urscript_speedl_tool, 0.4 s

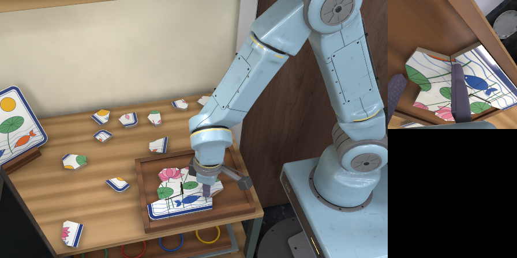R 27 753 508, -2 100 -7, -30 -7 -95, 61. Base. Camera 1648, 0 73 69, 100 1 0

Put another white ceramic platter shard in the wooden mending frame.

speedl(in_tool([-0.017, -0.011, -0.029, 0.00, -0.01, 0.09]), a=5)
rq_move(95)
set_base([0.000, 0.000, 0.000])
